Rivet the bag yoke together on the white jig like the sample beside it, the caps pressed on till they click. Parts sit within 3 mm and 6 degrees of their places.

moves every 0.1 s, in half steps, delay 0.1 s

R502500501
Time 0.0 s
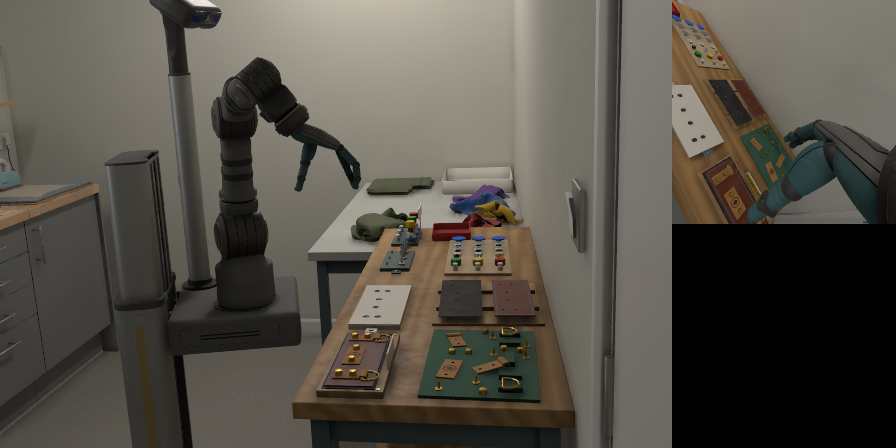C512 R489556584500600500600500507081t513490603i518589604m503590605e442529652

B495499500
B484497500
B472494500
B469493500
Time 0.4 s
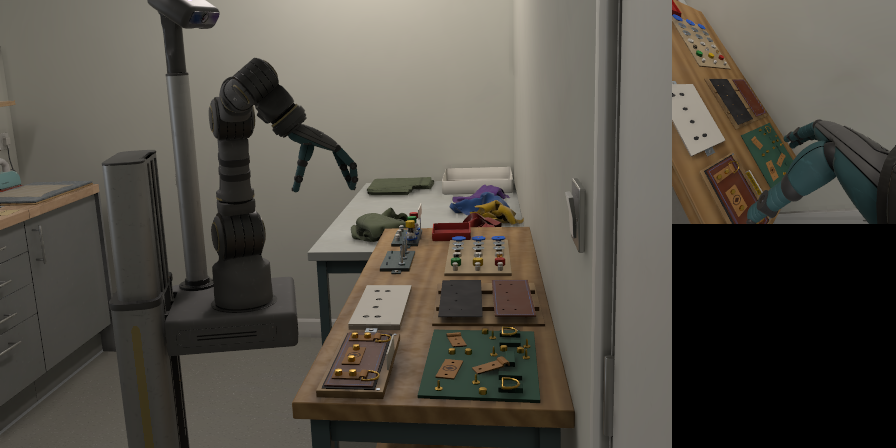C512 R486556584500600500600500507081t513490603i518589604m503590605e439529651

B479495500
R504500500 B493495498
B501487492
B503474484
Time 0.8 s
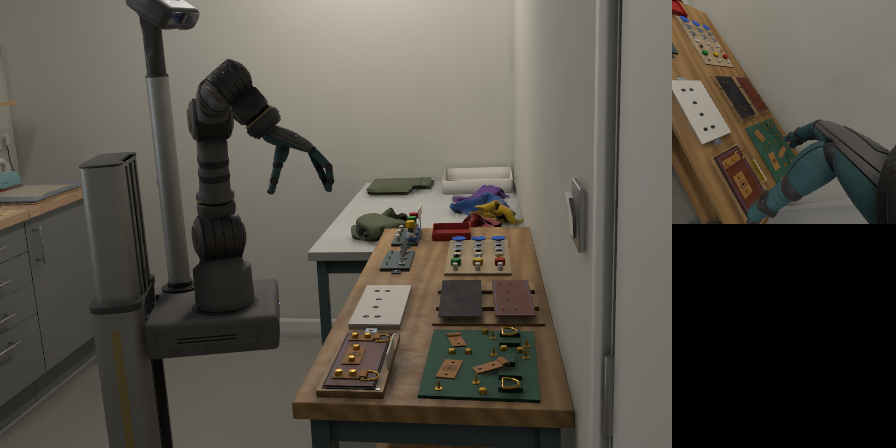C512 R478556580500600500600500507081t513490603i518589604m503590605e431529647

B502460477
B502449470
B503440465
B503435461
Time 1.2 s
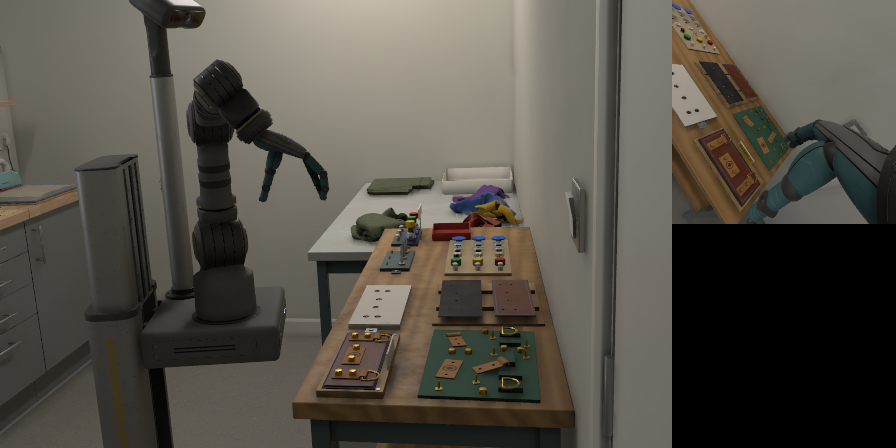C512 R473556555500600500600500499081t513490603i518589604m503590605e432529626

B503433460
B502434461
B502437463
B502444467
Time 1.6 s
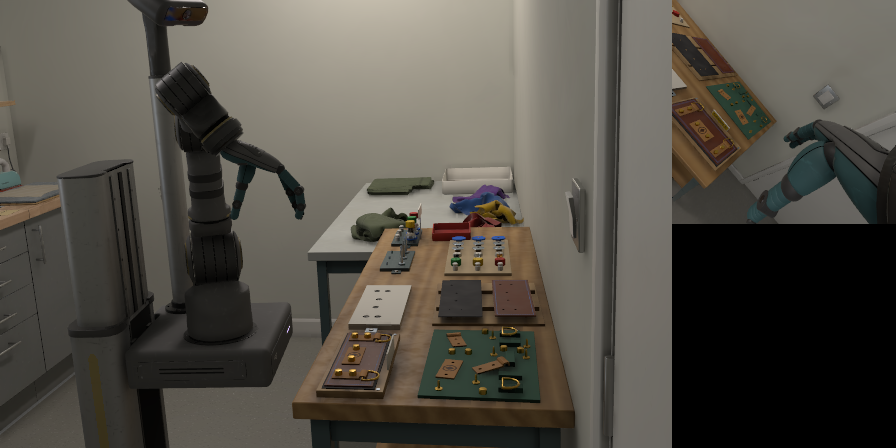C512 R464556522500600500599500488081t513490603i518589604m503590605e431529598

B503454472
B502466479
B501479487
hold
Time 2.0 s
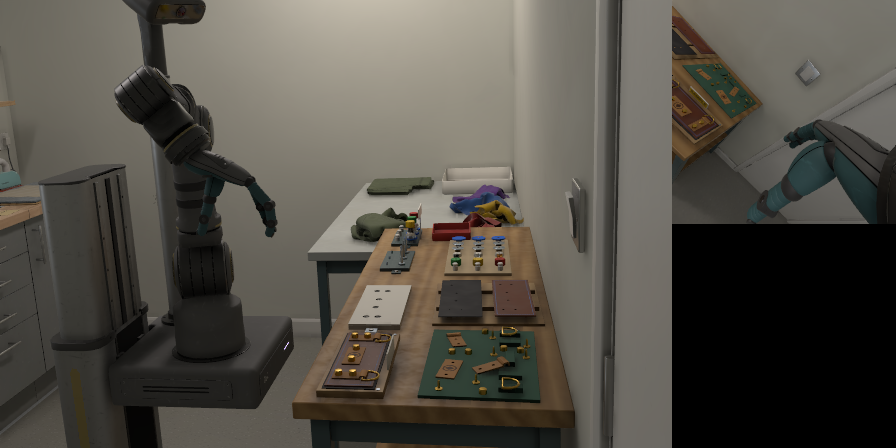C512 R457556504500600501598500481081t513490603i518589604m503590605e429529582

hold
hold
hold
hold
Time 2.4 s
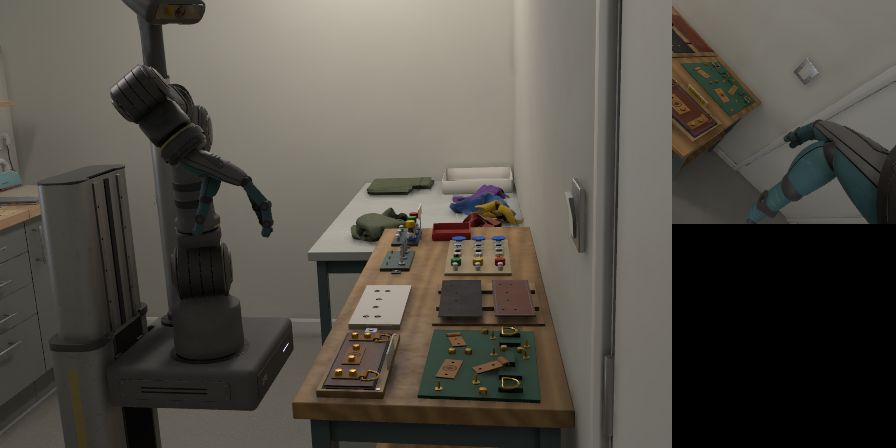C512 R457556504500600500598500481081t513490603i518589604m503590605e429529581

hold
Ri499500500m500492500
Ri497500500m500471494
Ri496500500m501454476
Ri496500500m502459464
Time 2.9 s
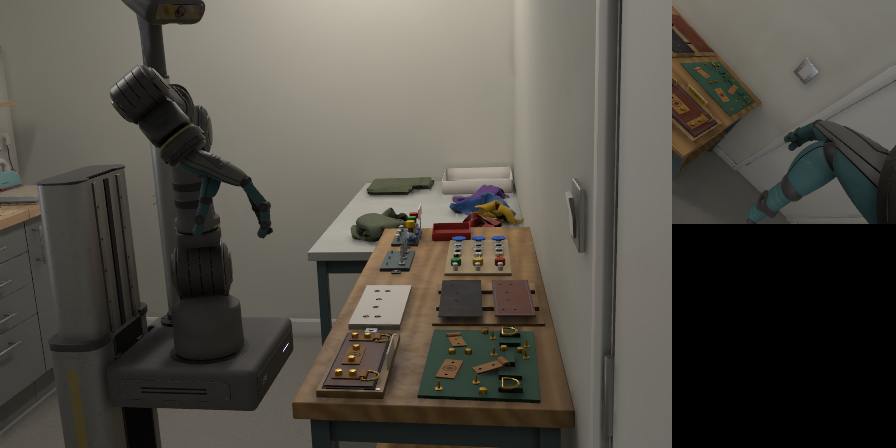C512 R457556504500600500598500481077t513490603i516589604m503569603e429529581

Rm503477468
hold
Rm500498493
Rm500499495
